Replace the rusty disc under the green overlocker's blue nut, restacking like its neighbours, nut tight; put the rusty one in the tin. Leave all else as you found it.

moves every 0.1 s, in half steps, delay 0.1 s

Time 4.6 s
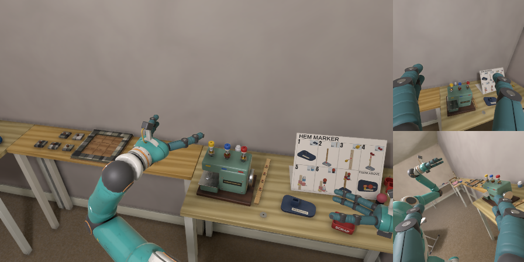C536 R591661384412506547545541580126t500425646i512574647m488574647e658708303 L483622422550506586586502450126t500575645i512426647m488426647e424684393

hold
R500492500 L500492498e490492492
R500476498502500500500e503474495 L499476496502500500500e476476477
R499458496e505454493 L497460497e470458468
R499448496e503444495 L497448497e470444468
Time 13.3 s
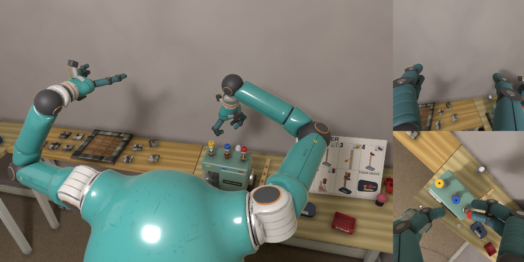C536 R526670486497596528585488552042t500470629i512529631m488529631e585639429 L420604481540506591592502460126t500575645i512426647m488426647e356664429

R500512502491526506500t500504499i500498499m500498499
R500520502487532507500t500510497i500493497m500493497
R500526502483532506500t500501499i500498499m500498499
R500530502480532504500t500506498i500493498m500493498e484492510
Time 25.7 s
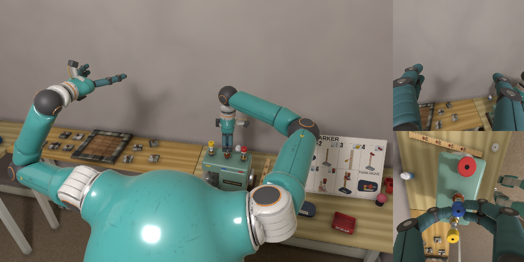C536 R526691486500600500511500401017t500481629i512515631m488515631e578639433 L420605481540506591592502460126t500575645i512426647m488426647e356664429

R502500500500394500500t500499500i500501500m500501500
R500500500500430502500t500498500i500503500m500502500
Rt500497500i500504500m500504500e500512500
R500500500500510500500t500496500i500505500m500505500
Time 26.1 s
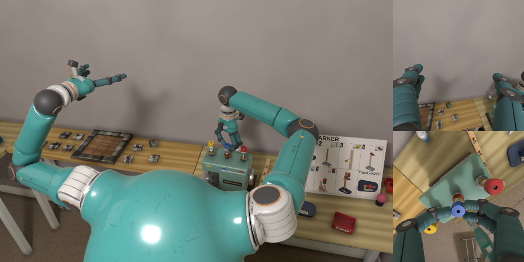C536 R526691486500600500567500426020t500479630i512517631m488516631e578641433 L420604481540506591592502460126t500575645i512426647m488426647e356664429

R500500500502538500500t500496500i500505500m500506500
R500500500502570500500t500499500m500504500
R500502502500596500500
R500502500500606500500
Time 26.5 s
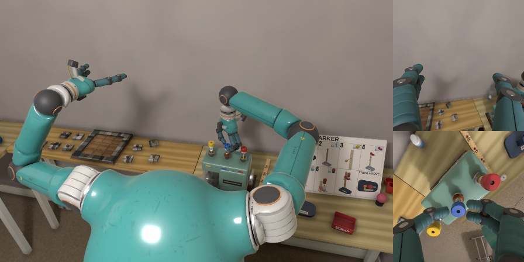C536 R526691486499600500526500403029t500476629i512522631m488522631e578642433 L420604481540506591592502460126t500575645i512426647m488426647e356664429

R500500500500608498500
R500498500500610498500e500496500
R500500500502610500500
R502500500502610500500
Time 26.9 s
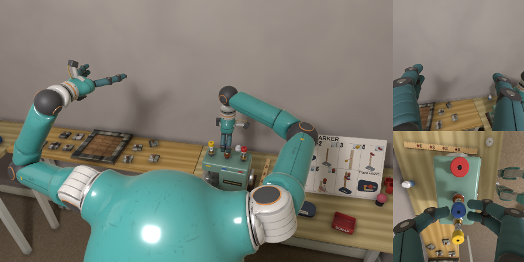C536 R526691486500600500457500410028t500477629i512522631m488522631e578642434 L420605481540506591592502460126t500575645i512426647m488426647e356664429

R502500500500610500500
R500500500500610500500e500498500
R500500500502610500500
R500500498502608498500
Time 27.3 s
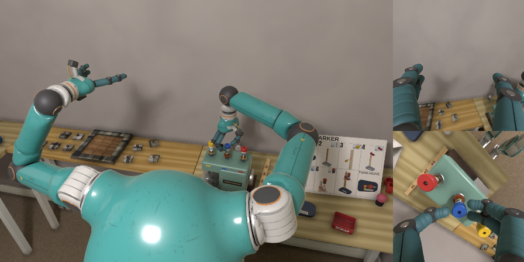C536 R526691486500600500405500470028t500477629i512522631m488522631e578642433 L420604481540506591592502460126t500575645i512426647m488426647e356664429

R500500498500610500500
R500500500500610500500
R500500500500610500500e500498500
R500502498500610500500
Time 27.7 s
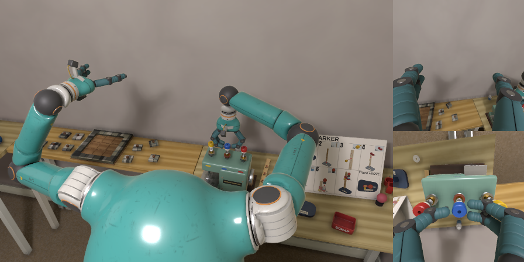C536 R526691486500600500418500557028t500477629i512522631m488522631e578643433 L420604481540506591592502460126t500575645i512426647m488426647e356664429

R500500498502610498500
R500500500502610498500
R498500500502608500500e498500500
R498502500500608500500
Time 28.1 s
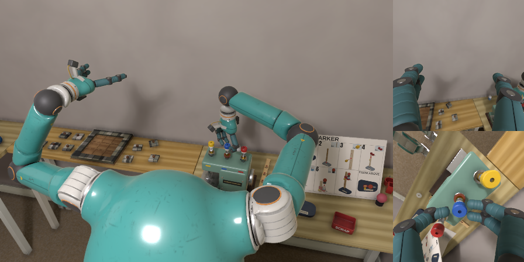C536 R526691486500600500475500597028t500477629i512522631m488522631e578643433 L420604481540506591592502460126t500575645i512426647m488426647e356664429

R500500500500610500500
R500502500500610500500e502502500
R500500500502610500500
R500498500502610500500
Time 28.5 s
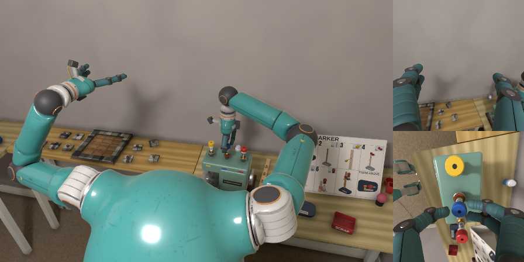C536 R526691486500600500561500579028t500477629i512522631m488522631e578644434 L420605481540506591592502460126t500575645i512426647m488426647e356664429

R500500500502610500500
R498500500500608500500e498500500
R498500500500608500500t500506500i500495500m500496500
R500500502500610498500t500507500m500495500
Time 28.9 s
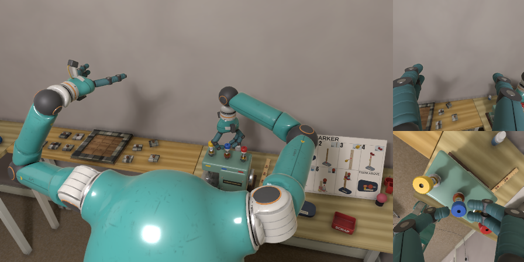C536 R526691486499600500598501520028t500477630i512522631m488522631e578644433 L420604481540506591592502460126t500575645i512426647m488426647e356664429

R500502502500602498500i500494500m500495500
R500500502502564500500t500499500i500494500m500495500
R502500500502524500500i500494500m500495500
Ri500499499m500500499
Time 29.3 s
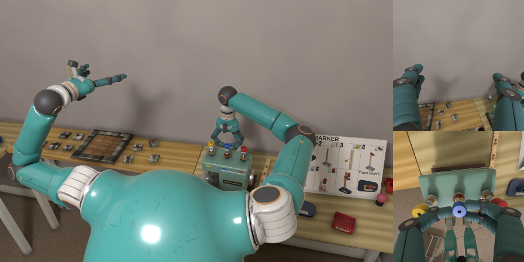C536 R526691486500600500593500462019t500481630i512516631m488516631e577646434 L420605481540506591592502460126t500575645i512426647m488426647e356664429

Rt500504498i500498498m500498499
R498500500498492500500t500509495i500496496m500496497
R500500500498454500500t500511494i500493496m500492496e500492500
R500500500500412500500t500509495
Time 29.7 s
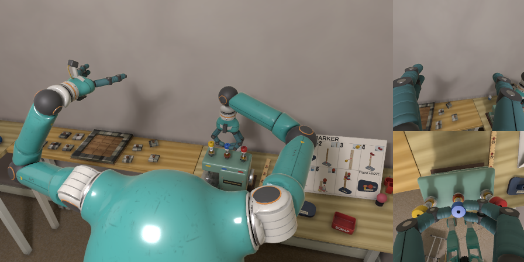C536 R526691486500600500595500467017t500482629i512516631m488515630e577645434 L420605481540506591592502460126t500575645i512426647m488426647e356664429

R500498498500392502500t500510495i500491496m500492496
R500498498498388502500
R500498498498388500500
R500498498500388500500e502492500
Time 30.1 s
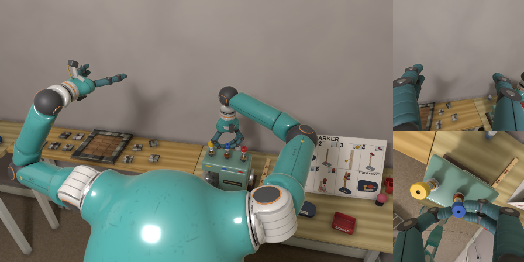C536 R526691486500600500590500544017t500482629i512516631m488515630e577645434 L420605481540506591592502460126t500575645i512426647m488426647e356664429

R500498498500388502500
R500498498498388502500
R500500498498386500500
R500500498498386500500
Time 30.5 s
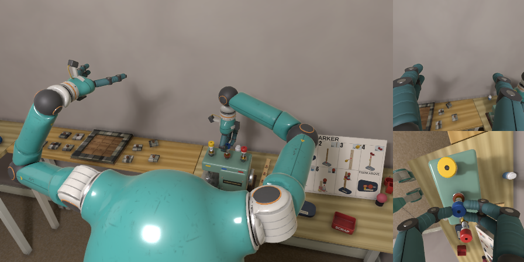C536 R526691486500600501528499596017t500482629i512516631m488515630e578644433 L420604481540506591592502460126t500575645i512426647m488426647e356664429

R502500498498388500500e502492500
R502500498498388500500
R502500498498388500500
R502500498498388500500
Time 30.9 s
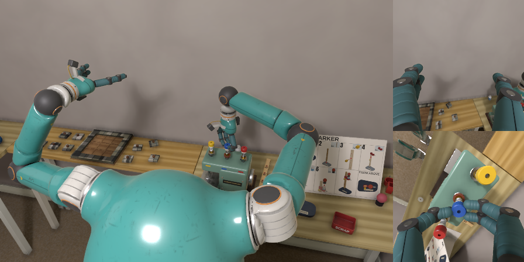C536 R526691486500600501448499585017t500482629i512516631m488516630e578643433 L420605481540506591592502460126t500575645i512426647m488426647e356664429

R502500498498388500500
R502500498498388498500t500509496m500490495
R502500498498388498500e498492500
R502500498498386498500
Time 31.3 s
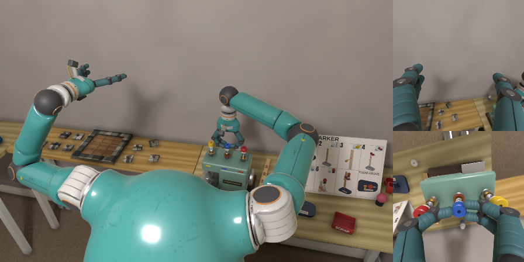C536 R526691487500600501402499519017t500482629i512516631m488516630e578643433 L420605481540506591592502460126t500575645i512426647m488426647e356664429

R502500498498386500500
R502500498498388500500
R502500500500388500500
R502500500500388500500
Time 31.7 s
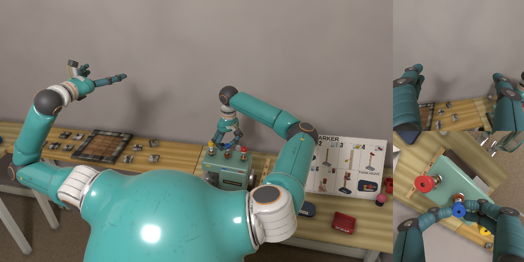C536 R526691487499600500420499440017t500482629i512516631m488515630e578643433 L420605481540506591592502460126t500575645i512426647m488426647e356664429

R502500500500388500500e502492500
R502500500500388500500
R502500500500388500500
R502500500500388500500t500507497i500493497m500493497
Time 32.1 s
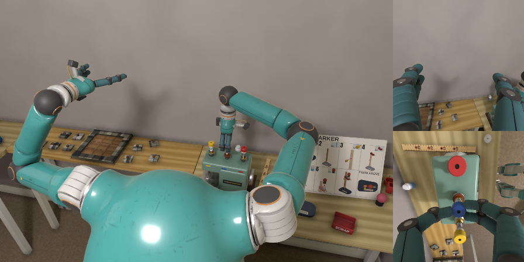C536 R526691487499600500501500400017t500482629i512516631m488515630e578642433 L420605481540506591592502460126t500575645i512426647m488426647e356664429

R502500500500388500500t500502499i500497499m500497499
R502500500500394500500t500499500i500501500m500501500
R502500500500432500500t500498500i500502500m500502500
R502500500500474500500t500497500i500504500m500504500
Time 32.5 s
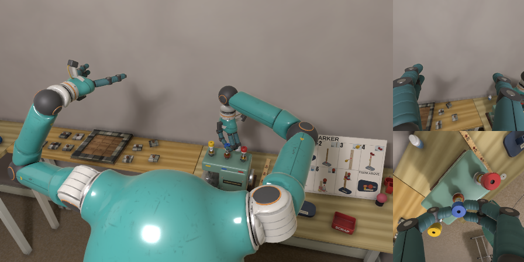C536 R526691486500600500563500422018t500481630i512516631m488516631e578642434 L420604481540506591592502460126t500575645i512426647m488426647e356664429

R500500500500510500500t500496500i500505500m500505500
R500500500500538500500t500496500i500505500m500505500
R500500500502570500500
R500500500502596500500t500499500e502498500
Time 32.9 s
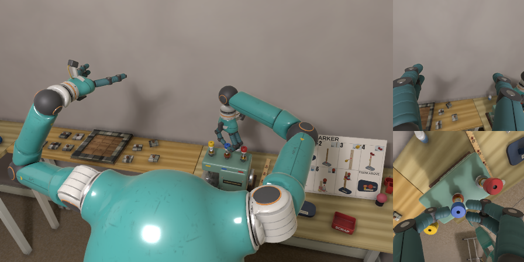C536 R526691486500600500551500414028t500476630i512521631m488521631e578643433 L420604481540506591592502460126t500575645i512426647m488426647e356664429

R500500500502606500500t500501500
R500500500500608500500
R500500500500610500500i500500499
R500500500500610500500e500498500
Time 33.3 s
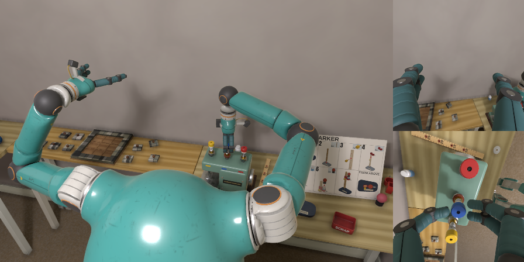C536 R526691486499600500476500403028t500477630i512522631m488522631e578643433 L420604481540506591592502460126t500575645i512426647m488426647e356664429

R502500500500610498500
R502500500502610498500
R500500500502610500500
R500500500500608500500
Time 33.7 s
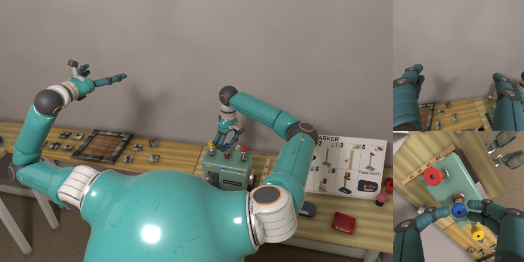C536 R526691486500600500413500451028t500477630i512522630m488522631e578643433 L420604481540506591592502460126t500575645i512426647m488426647e356664429

R500500498500610500500e500498500
R500500498502610500500
R500500500502610500500
R500502498500610500500
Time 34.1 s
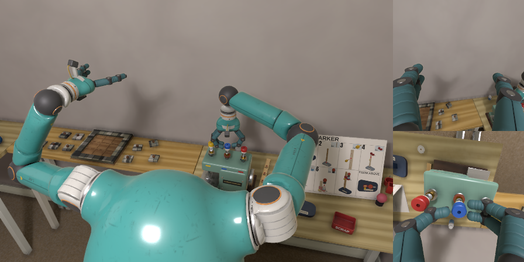C536 R526691486500600501408500539028t500477630i512522630m488522631e578644433 L420604481540506591592502460126t500575645i512426647m488426647e356664429

R500500498500608500500e498500500
R500498500500608500500
R500498500500610500500
R500502500500610500500
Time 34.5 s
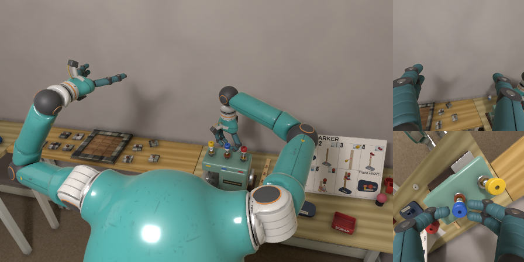C536 R526691486499600500456500590028t500477630i512522630m488522631e578644433 L420604481540506591592502460126t500575645i512426647m488426647e356664429

R498500500502610498500e500498502
R498500500502610498500
R500500500502610500500
R500498500502610500500
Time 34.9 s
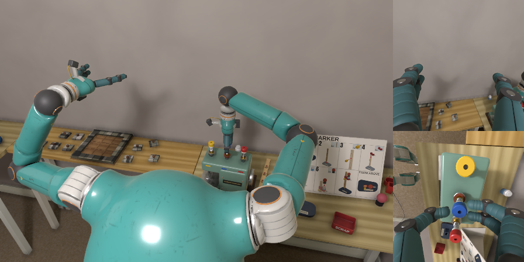C536 R526691486500600500535500594028t500477630i512522630m488522631e578645434 L420605481540506591592502460126t500575645i512426647m488426647e356664429

R500500500500610500500
R498500502500608500500e498500500
R500502502500608500500
R500500500502610500500t500504500i500496500m500496500
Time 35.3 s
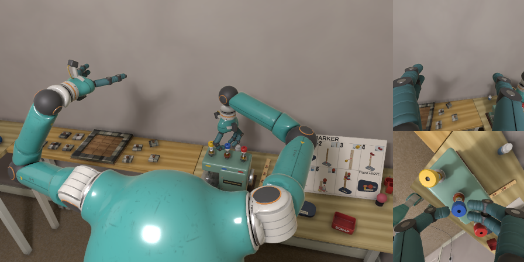C536 R526691486500600500592500540028t500477630i512522630m488522631e577646434 L420604481540506591592502460126t500575645i512426647m488426647e356664429

R500500500502610498500t500505500i500495500m500495500
R500500500500602500500m500495500e498500500
R500500500500564500500t500498500i500495500m500495500
R500500502500524500500i500495501m500495500
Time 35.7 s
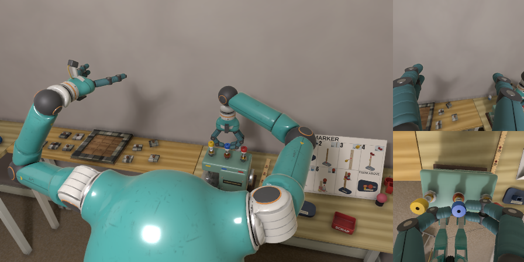C536 R526691486499600500594501466020t500480630i512518630m488517631e577646434 L420604481540506591592502460126t500575645i512426647m488426647e356664429

Ri500495500m500495500
R500500500500500500500t500501500i500500499m500499500
Rt500505498i500498498m500497498
R498500500500492500500t500509496i500495497m500495497
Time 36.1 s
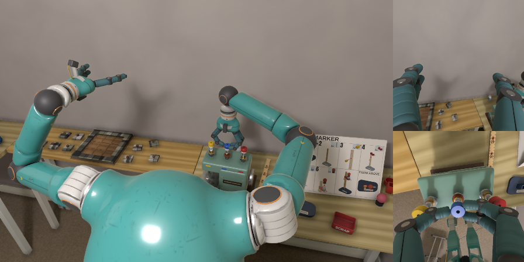C536 R526691486500600500592500461019t500478630i512515631m488514631e577646434 L420605481540506591592502460126t500575645i512426647m488426647e356664429

R498500500500454500500t500511494i500492496m500492495
R498500500500412500500t500509495
R498500498498392500500t500510495i500491496m500490495
R498500498498388502500
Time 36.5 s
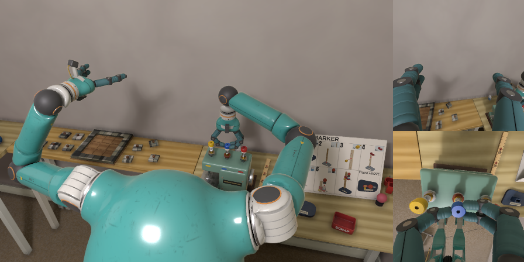C536 R526691486500600500599500514017t500481629i512515630m488514631e577646434 L420604481540506591592502460126t500575645i512426647m488426647e356664429

R498500498498386502500e504492499
R500500498498388502500
R500500498498388500500
R500500498498386500500
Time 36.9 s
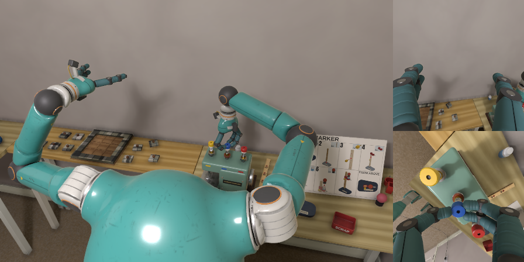C536 R526691486500600500565500576017t500481629i512515630m488515631e578645434 L420605481540506591592502460126t500575645i512426647m488426647e356664429

R499500496498386500500
R499500496498388502500
R501500496498388500500e503492497
R501500496498388500500
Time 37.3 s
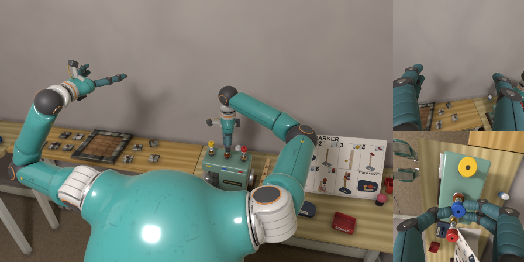C536 R526691486500600501487499599017t500481629i512516630m488515631e578644433 L420604481540506591592502460126t500575645i512426647m488426647e356664429

R502500498498388500500
R502500498498388500500
R502500498498386500500
R502500498498386498500
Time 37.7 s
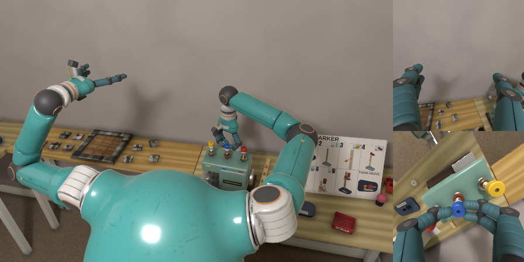C536 R526691487499600501418499557017t500481629i512516630m488515631e578644433 L420605481540506591592502460126t500575645i512426647m488426647e356664429

R502500498498388498500e500492500
R503500497498388498500
R504500499498388500500
R504500499498388500500
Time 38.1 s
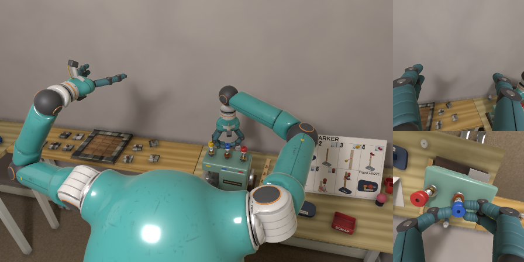C536 R526691487499600500403499477017t500481629i512515631m488515631e578643433 L420605481540506591592502460126t500575645i512426647m488426647e356664429

R502500500500388498500
R502500500500388498500
R502500500500388500500e502492500
R502500500500388500500
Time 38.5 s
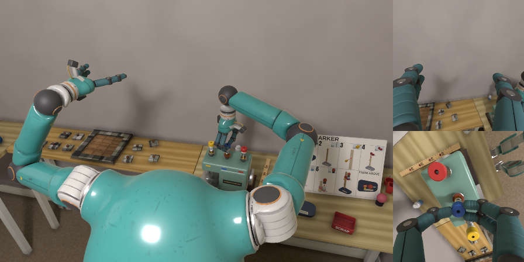C536 R526691486500600500451500413017t500481629i512515630m488515631e578643434 L420604481540506591592502460126t500575645i512426647m488426647e356664429

R502500500500386500500t500509496i500490495
R502500500500388500500t500507497i500492496m500492496
R500500500500388500500t500502499i500497499m500497499
R500500502500394500500t500499500i500501500m500501500
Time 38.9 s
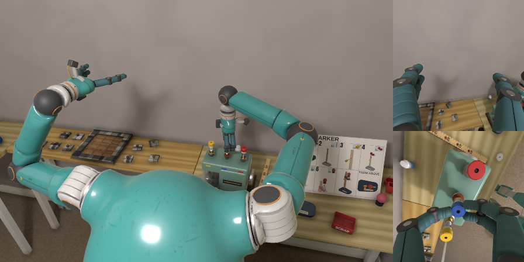C536 R526691486500600500541500409017t500481629i512515630m488514631e578643434 L420604481540506591592502460126t500575645i512426647m488426647e356664429

R500500502500432502500t500498499i500503500m500503500
R502500500500474502500t500497500i500504500m500504500
R500500500500510500500t500496500i500505500m500505500
R498500500500536500500t500496500m500506500e498494500
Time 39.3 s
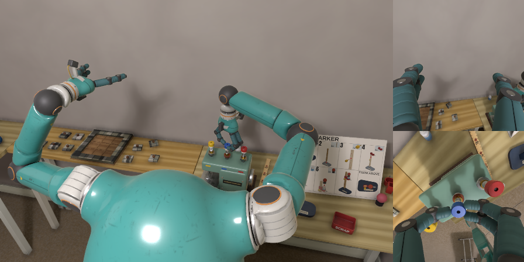C536 R526691486499600500566501425023t500478629i512518631m488517631e578643433 L420604481540506591592502460126t500575645i512426647m488426647e356664429

R498500500500566500500t500499500i500503500m500504500
R502500500502590500500
R502502500500600500500
R500500500500602500500
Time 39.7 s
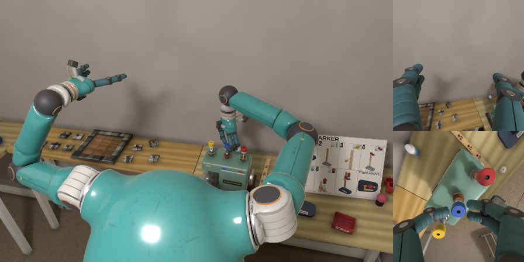C536 R526691486499600500509501400028t500476629i512522631m488522631e578643433 L420605481540506591592502460126t500575645i512426647m488426647e356664429

R500502500500604498500e498496502
R500502500500604498500
R502500500502602500500
R500498500502602500500
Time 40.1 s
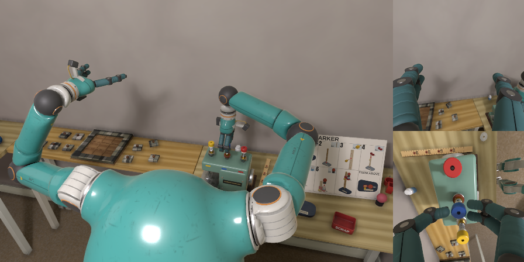C536 R526691486500600500438500421028t500477629i512522631m488522631e578643433 L420604481540506591592502460126t500575645i512426647m488426647e356664429

R502500500500602500500
R500502498500602500500e500498500
R500500498500602500500
R500498500500604498500
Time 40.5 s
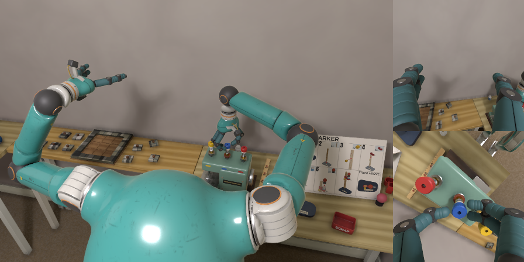C536 R526691486500600500403500476028t500477629i512522631m488522631e578643433 L420604481540506591592502460126t500575645i512426647m488426647e356664429

R500502500500604498500
R500502500502602500500
R500500498502602500500e502500500
R500500500502604500500
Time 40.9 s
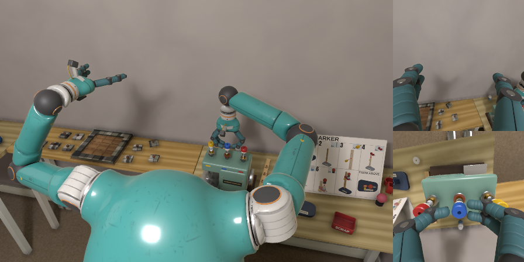C536 R526691486500600500418500558028t500477629i512522631m488522631e578644433 L420605481540506591592502460126t500575645i512426647m488426647e356664429

R500500500502604500500
R500500498500602500500t500506500i500496500m500495500
R498500500500602500500t500507500i500495500e498500500
R498500500500596500500i500495500m500494500
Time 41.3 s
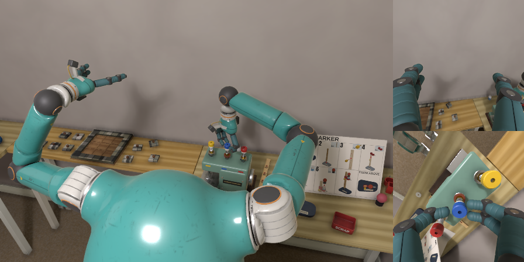C536 R526691486500600500472500596024t500479629i512520631m488520631e578645433 L420604481540506591592502460126t500575645i512426647m488426647e356664429

R500500500500560500500i500495500m500494500
R500500500500522500500t500497500i500498500m500499500
Rt500501498i500497498m500497498
Rt500506496i500495497m500494496
